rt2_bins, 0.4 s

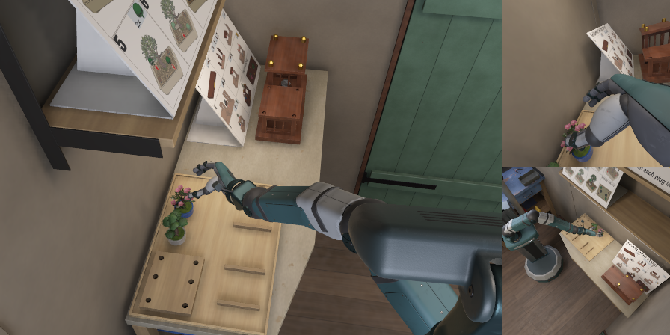R 399 708 1017, -20 83 -53, 97 23 0, 67, tips 15 6 125, 21 88 126, 4 88 125. Base. Camera -262 300 2010, 59 22 -77, 35 -94 0

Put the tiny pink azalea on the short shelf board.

0 128 127 91 128 128 128 75 128 128 128 128 128 128 128 128 128 128 128 128
